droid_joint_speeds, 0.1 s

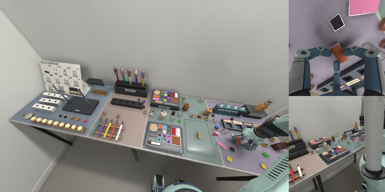R joints 44 42 98 9 35 -67, 360 -366 26, 0 0 -100, 96 28 0, 31, tips 0 -23 132, 22 12 133, -19 10 132. Torso joints 284. Base. Camera 49 224 713, 65 12 -75, 18 -98 0

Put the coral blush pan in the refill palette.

[-0.20, -0.44, 0.44, -0.09, 0.00, 0.67, 0.89, 0.000, 0.004, -0.009, 0.000, 0.000, 0.000, 0.007, -0.015, -0.009, 0.000, 0.000, 0.000, 0.00]
